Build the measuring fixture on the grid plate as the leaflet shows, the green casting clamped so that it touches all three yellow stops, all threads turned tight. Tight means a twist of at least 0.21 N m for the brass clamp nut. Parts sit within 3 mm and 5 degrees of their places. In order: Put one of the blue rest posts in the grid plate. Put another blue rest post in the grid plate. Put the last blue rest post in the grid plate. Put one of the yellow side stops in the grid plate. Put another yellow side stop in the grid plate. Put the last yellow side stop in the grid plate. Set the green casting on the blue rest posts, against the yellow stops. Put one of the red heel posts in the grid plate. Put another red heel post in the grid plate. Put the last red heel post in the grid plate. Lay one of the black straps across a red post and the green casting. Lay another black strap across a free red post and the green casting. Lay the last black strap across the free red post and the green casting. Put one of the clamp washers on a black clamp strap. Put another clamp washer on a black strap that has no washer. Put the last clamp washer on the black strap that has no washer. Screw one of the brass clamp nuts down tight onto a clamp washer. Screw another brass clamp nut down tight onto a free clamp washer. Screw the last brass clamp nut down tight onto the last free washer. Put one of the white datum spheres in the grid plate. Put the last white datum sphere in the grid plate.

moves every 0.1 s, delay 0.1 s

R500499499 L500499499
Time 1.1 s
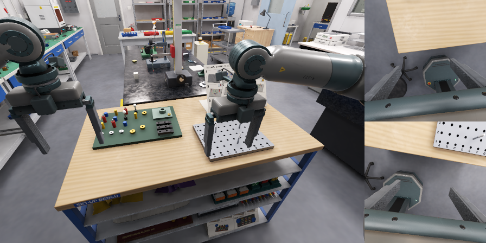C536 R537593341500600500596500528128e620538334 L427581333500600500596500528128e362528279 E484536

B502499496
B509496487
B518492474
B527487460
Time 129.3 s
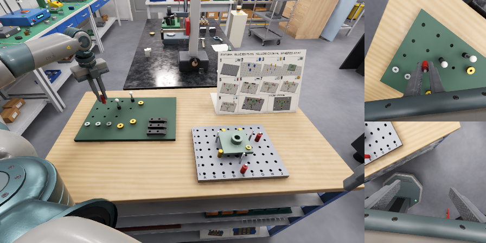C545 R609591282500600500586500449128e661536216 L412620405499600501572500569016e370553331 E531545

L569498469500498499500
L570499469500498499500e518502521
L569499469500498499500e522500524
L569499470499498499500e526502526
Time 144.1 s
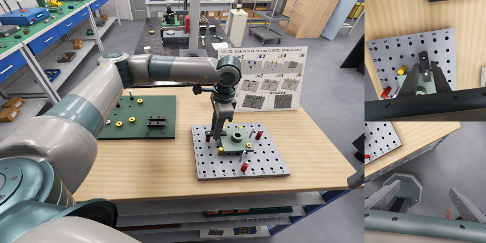C545 R608588281500600500586500449128e660535216 L533625358500600500494500600031e449563370 E531545

hold
L499496499
L499486500
L493476502
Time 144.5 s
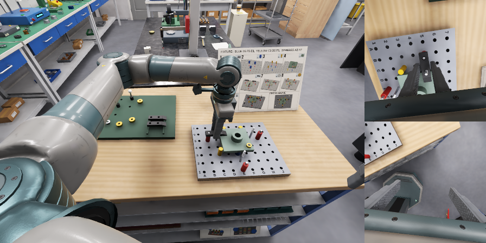C545 R608588281500600500586500449128e660535216 L533624358500600500494500600028e449563370 E531545

L475471508
L455473514501501500500
L440480520
L433487523500502500500
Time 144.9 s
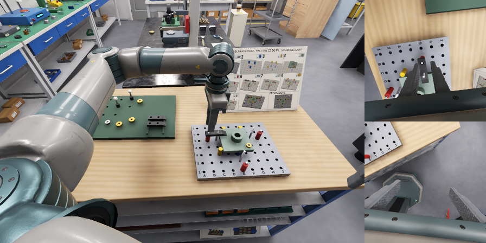C545 R608588281500600500586500449128e660535216 L523616362500600500494500600028e438558369 E531545

L430492524
L429497523
L429499523500501501500e433496479
L429502523e435495476
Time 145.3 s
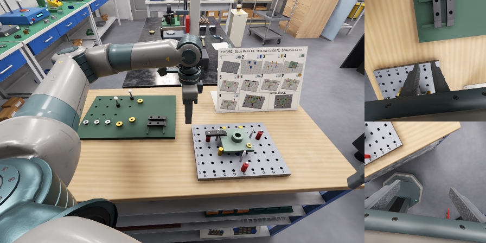C545 R608588281500600500586500449128e660535216 L501615369501600500496500600028e416558364 E531545

L430507523500501501500
L433513522500502500500
L440522520
L449528517
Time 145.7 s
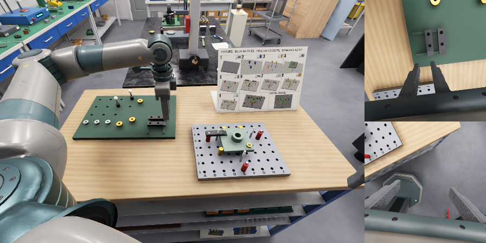C545 R608588281500600500586500449128e660535216 L480618377501600500498500600028e397557355 E531545

L465529511
L480525506500501501500
L491516502
L497508500
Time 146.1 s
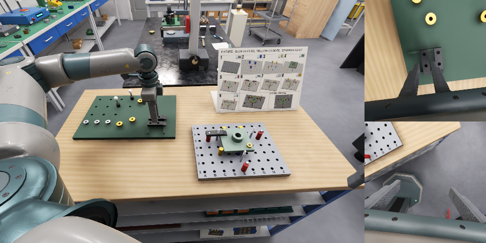C545 R609588282500600500586500449128e660535216 L471627380500600499499501600028e391559351 E531545

hold
hold
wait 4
L501499499
hold
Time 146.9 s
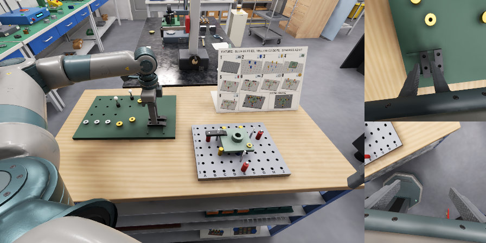C545 R608588281500600500586500449128e660535216 L471627380500600500499500600028e391560351 E531545

hold
hold
L501507499
L501514499
L501517498500499500500
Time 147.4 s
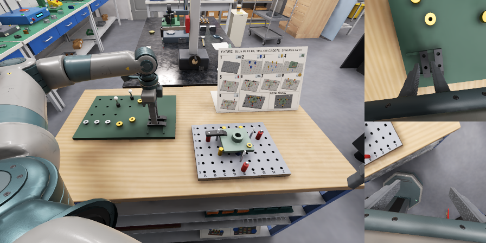C545 R608588281500600500586500449128e660535216 L471628380500600500499500600028e391560351 E531545

L501514498
L501510499
L500507499
hold
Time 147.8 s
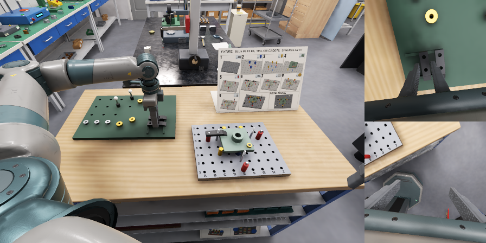C545 R608588281500600500586500449128e660535216 L471633380500600500498500600028e392562351 E531545

hold
hold
hold
L500499499501500500471
hold
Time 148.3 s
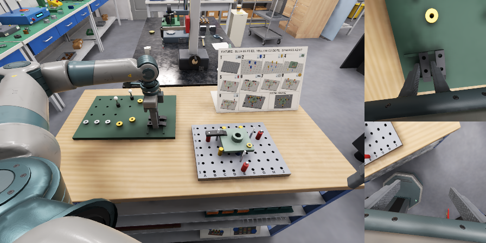C545 R608588281500600500586500449128e660535216 L471634380500600500498500600028e391562351 E531545

hold
hold
L500498499
L500490499500499500500
L501480498500498500500
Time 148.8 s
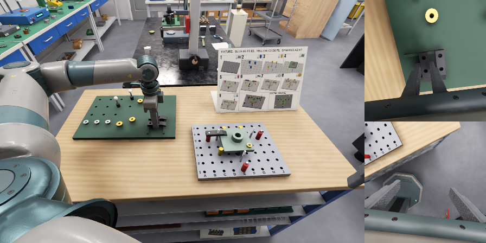C545 R608588281500600500586500449128e660535216 L471634380500600500498500600021e391562351 E531545

L507466495500493500500
L514456490500487500500e512486509
L525454484500481500500e520486514
L533459479500478500500e526487517
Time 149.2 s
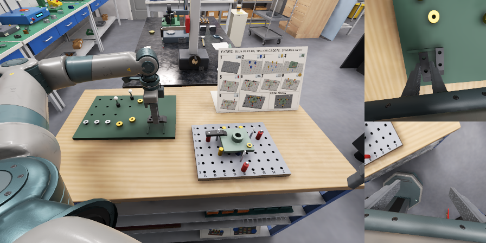C545 R608588281500600500586500449128e660535216 L474624378500600500489500599021e394558353 E531545

L541467475500476500500
L545474472499475500500
L548480470500475500500
L549485469500475500500
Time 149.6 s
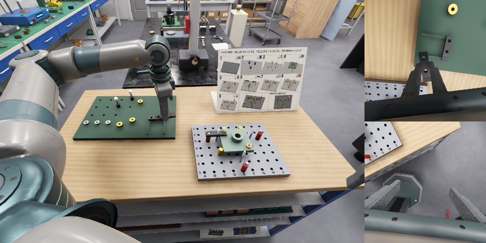C545 R608589281500600500586500449128e660535216 L487615371500600500463500593021e405557359 E531545

L550489468500475500500
L551491468500474499500e552498519
L551494468500474499500e555496517
L551496468500474500500
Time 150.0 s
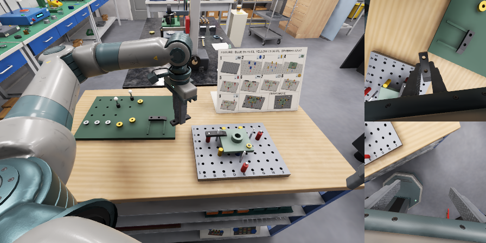C545 R608589281500600500586500449128e660535216 L503611362500600500439500579021e421556366 E531545

L551498468500474500500
L551498469500474499500
L551499469500475499500
L551499468500475499500
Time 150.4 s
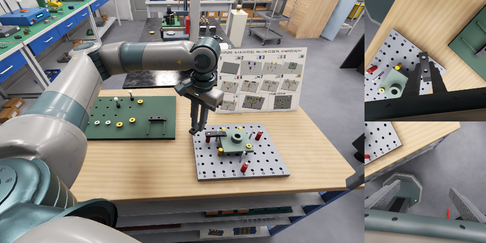C545 R608589281500600500586500449128e660535216 L519611352500600500419499559021e440556370 E531545

L550500468500475500500e560499503
L550501468500474500500e561498500
L550503469500474499500
L550504469500474499500
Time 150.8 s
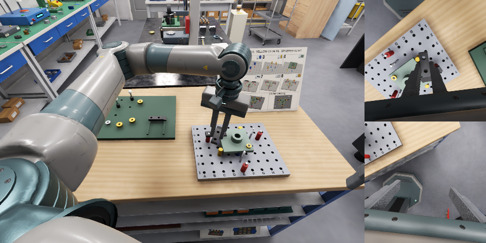C545 R608588281500600500586500449128e660535216 L535611342499600500406499534021e459555370 E531545

L548506470500475499500
L544508473500475499500
L533511478500479499500
L522511485500483499500
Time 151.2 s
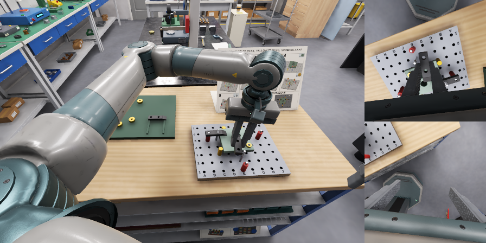C545 R608588281500600500586500449128e660535216 L551613333500600500400500507021e475556368 E531545

L511508492500489499500
L504504496
hold
hold
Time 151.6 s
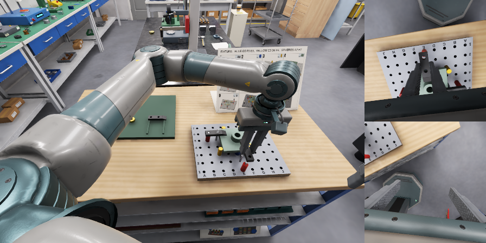C545 R608588281500600500586500449128e660535216 L555616331500600500400500494021e479558367 E531545

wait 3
L498499500
hold
hold
L497499500
L497499501
L497500501
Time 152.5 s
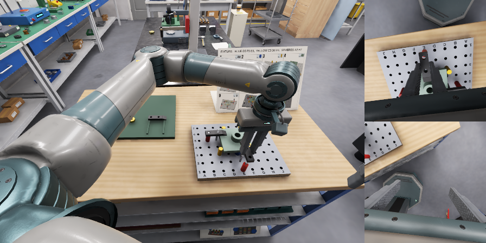C545 R608588281500600500586500449128e660535216 L555616331500600500400500494021e478558367 E531545

L497502501
L498503501
L498505500
L499505500
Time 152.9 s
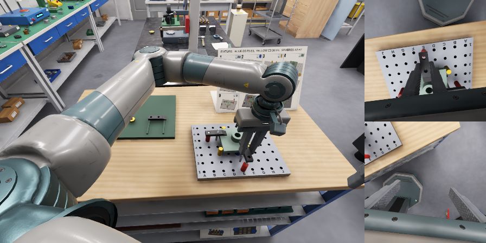C545 R608588281500600500586500449128e660535216 L554617331500600500400500494021e478558367 E531545

L499506499
L499506499
L498507499
L498507500
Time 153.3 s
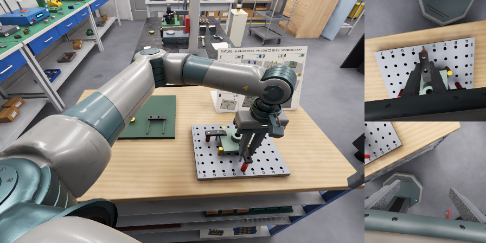C545 R608588281500600500586500449128e660535216 L554619331500600500400500494021e478560367 E531545

L498507500
L498507500
L498506500
L498506500
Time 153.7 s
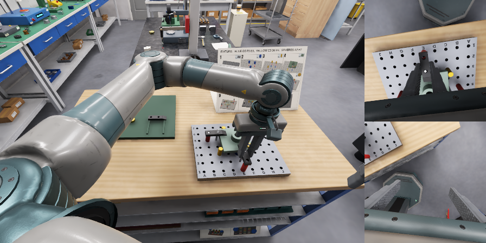C545 R608588281500600500586500449128e660535216 L554622331501600500400501494021e477562367 E531545

L498506500
L498507499
L498505499
hold
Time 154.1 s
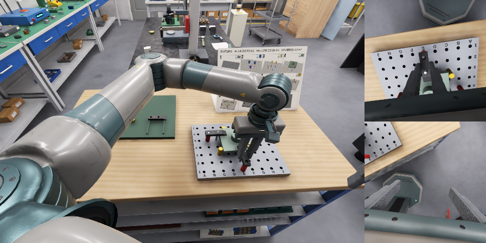C545 R608588281500600500586500449128e660535216 L554624331501600500400501494021e477563367 E531545

hold
L498501499500500501510
L498501499500500501506
L499500500
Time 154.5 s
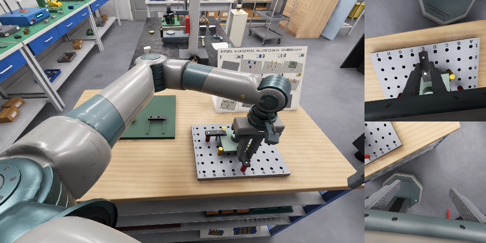C545 R608588281500600500586500449128e660535216 L554625331500600500400500494031e477563367 E531545

L499491500
L499479500500499500500
L492464504500494499500
L483451510500487499500
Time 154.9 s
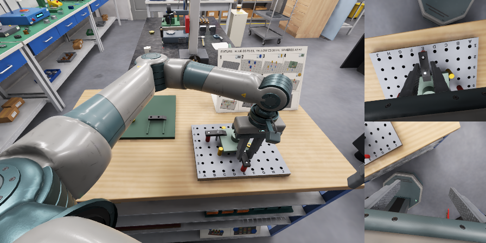C545 R608588281500600500586500449128e660535216 L554622331500600500400500494027e477560367 E531545

L469451520500481500500
L456459529500477500500
L447473536500475500500
L441484540500474500500e432491507
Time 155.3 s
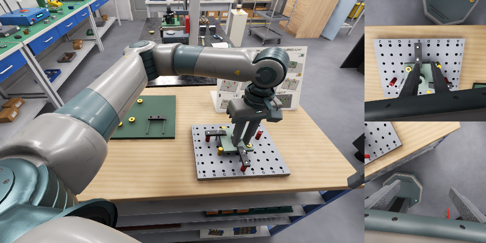C545 R608588281500600500586500449128e660535216 L545608338500600500404500474027e464553370 E531545

L439492542500474500500e430495503
L438496542500474501500e429497499
L438498542500474501500e430500496
L437499542500473501500e432500492
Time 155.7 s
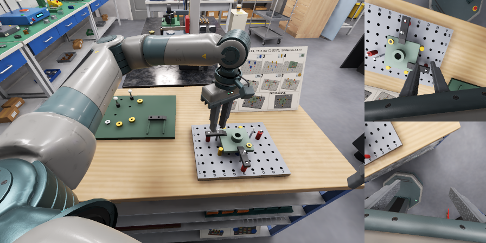C545 R608588281500600500586500449128e660535216 L526605351501600500415501447027e441552370 E531545

L437500542500473500500
L438501542500473500500
L438503542500474500500
L438505541500474501500
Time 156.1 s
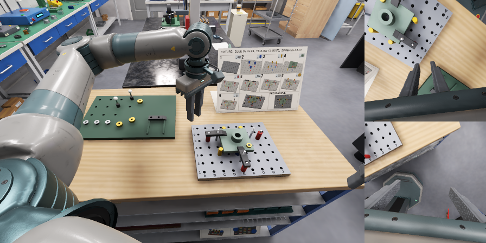C545 R608588281500600500586500449128e660535216 L507605365501600500434500425027e420552366 E531545

L439509541500474501500
L440513541500474501500
L442521540501474501500
L444529538501473500500e460507479
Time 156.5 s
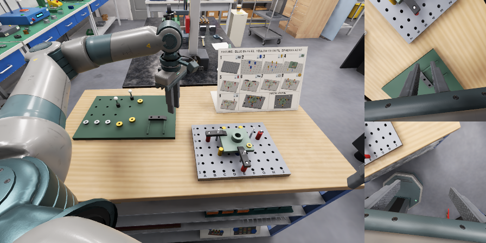C545 R608588281500600500586500449128e660535216 L488609378500600499458500409027e404554359 E531545

L452538532501473500500
L462545525501474500500
L474544516501477501500
L485538509501481501500
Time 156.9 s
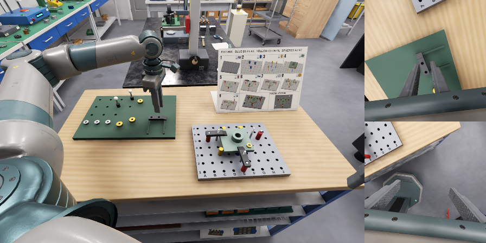C545 R608588281500600500586500449128e660535216 L473621388500600500487500401027e395558354 E531545

L493525504501487500500
hold
hold
L500500499500499500500
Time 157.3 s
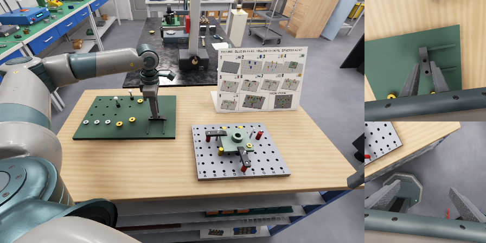C545 R608588281500600500586500449128e660535216 L470629390500600500501500400027e393560353 E531545

hold
hold
L500499499
hold
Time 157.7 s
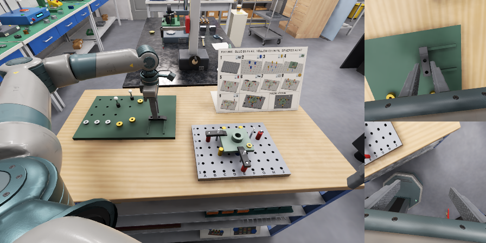C545 R608588281500600500586500449128e660535216 L470629390500600500501500400027e394560353 E531545

hold
L501499498
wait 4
L500503499
L501508499
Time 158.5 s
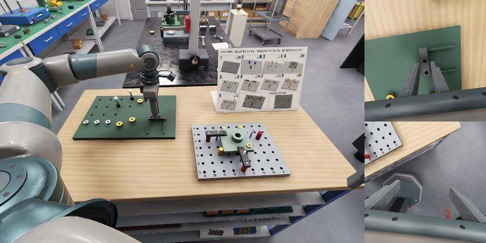C545 R608588281500600500586500449128e660535216 L471630390500600500501500400027e394560353 E531545

L501510499
L501510499
L500508499
L500506498
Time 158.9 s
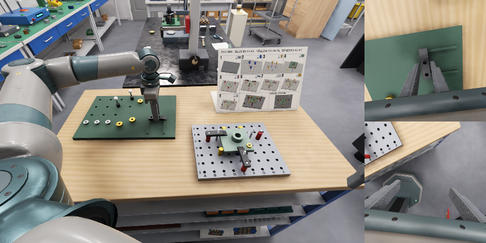C545 R608588281500600500586500449128e660535216 L471633390500600500501500400027e394561353 E531545

L500504499
L500501499
hold
L500499499
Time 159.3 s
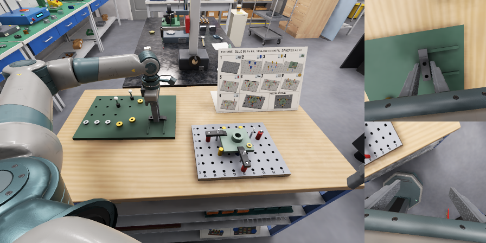C545 R608588281500600500586500449128e660535216 L471634390500600500501500400027e394562353 E531545

hold
hold
L500499499500500500472
hold
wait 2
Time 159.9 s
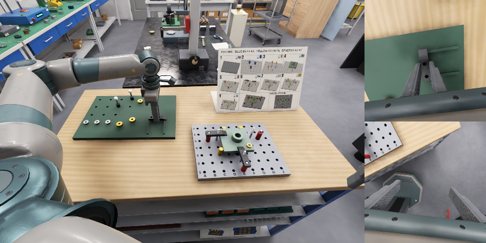C545 R608588281500600500586500449128e660535216 L471634390500600500501500400021e394562353 E531545

L500496499
L500491499
L501483499500501500500
L502475498500504500500
L505470497500508500500
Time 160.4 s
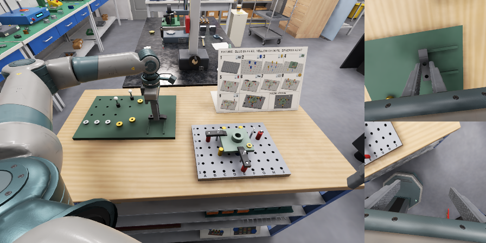C545 R608588281500600500586500449128e660535216 L471631390500600500500500400021e394561353 E531545

L509469495500512500500
L514470495500516500500
L518472494500520500500
L522476492500524500500e518492511
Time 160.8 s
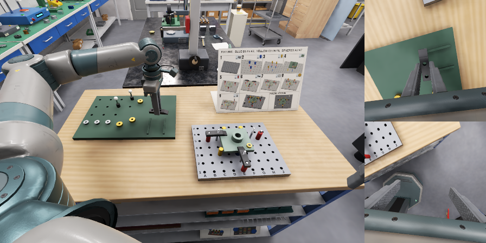C545 R608588281500600500586500449128e660535216 L475621389500600500484500401021e397558355 E531545

L525479491500525500500e520490512
L527482490500526500500e524494513
L529484490500526500500e525496513
L530486490501526500500e526495513
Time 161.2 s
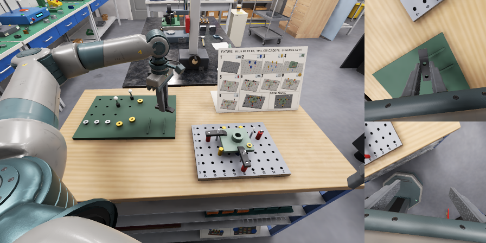C545 R608588281500600500586500449128e660535216 L483616386500600500457500410021e403556358 E531545

L530488490501526500500e525495512
L531490490500526500500e526497512
L531490490500526500500
L531492490500525500500
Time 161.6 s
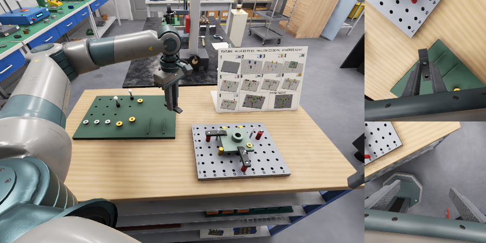C545 R608587281500600500586500449128e660535216 L493612384500600500433500426021e411554362 E531545

L531493490500526500500
L531494490500526499500
L532495489500526499500
L532496489500526499500
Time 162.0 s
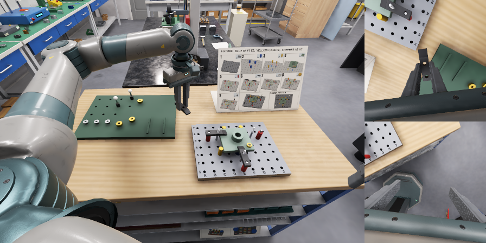C545 R608587281500600500586500449128e660535216 L503610381500600500415500448021e420554365 E531545

L532496490500525500500
L532497490500525500500
L532497490501526500500
L532498489501526499500
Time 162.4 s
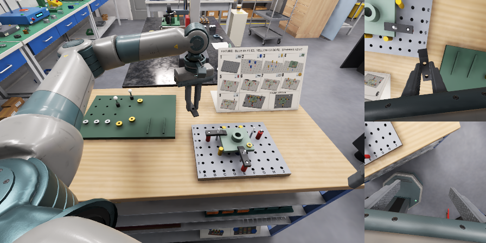C545 R608587281500600500586500449128e660535216 L513610378500600500404500474021e430554368 E531545

L531498489501526499500
L531498489500526500500
L531498490500526500500
L532499490500526500500
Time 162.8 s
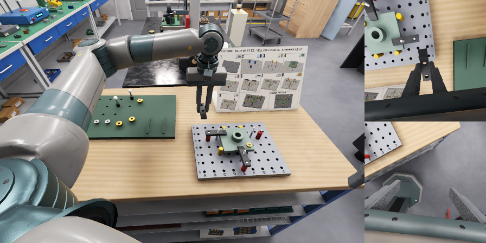C545 R608587281500600500586500449128e660535216 L523609375500600500400500503021e439554370 E531545

L532499490500525500500
L531499490500526499500
L531499489500526499500
L531499490500526499500
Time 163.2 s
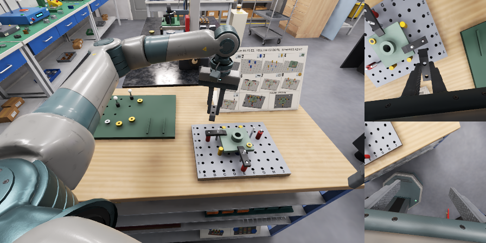C545 R608587281500600500586500449128e660535216 L534610372500600500405500531021e449554370 E531545

L531499489501526500500
L531499490501525500500
L532499490501526500500
L531500490500526500500
